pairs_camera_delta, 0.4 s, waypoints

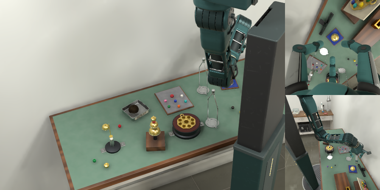R 401 -195 1979, 12 61 78, 42 68 -60, 57, tips 0 -37 152, 31 18 152, -32 18 152. Base. Camera 2179, -8 -76 -65

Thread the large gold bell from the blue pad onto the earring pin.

position x=+11 y=+100 z=+85 rotation rx=-9.6 ry=+10.8 rz=+14.6 grip=+1 thumb thumb_x=+0 thumb_y=+0 thumb_z=+0 index index_x=+0 index_y=-1 index_z=+0 middle middle_x=+0 middle_y=+0 middle_z=+0 | base forward=+0 left=+0 turn_left=+0.0
